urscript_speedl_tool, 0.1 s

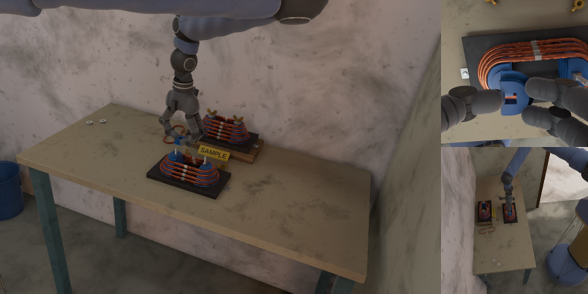R -78 571 987, 0 100 1, 86 1 -50, 19, tips 0 -23 158, 15 19 160, -15 18 160. Base. Camera 702, 4 51 86, 100 -9 0

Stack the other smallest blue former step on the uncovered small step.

speedl(in_tool([-0.082, 0.194, -0.002, -0.02, -0.03, -0.34]), a=5)
rq_move(248)
set_thumb([0.000, 0.000, 0.000])
set_index([0.000, 0.000, 0.000])
set_middle([0.000, 0.000, 0.000])
set_base([0.001, 0.001, 0.01])
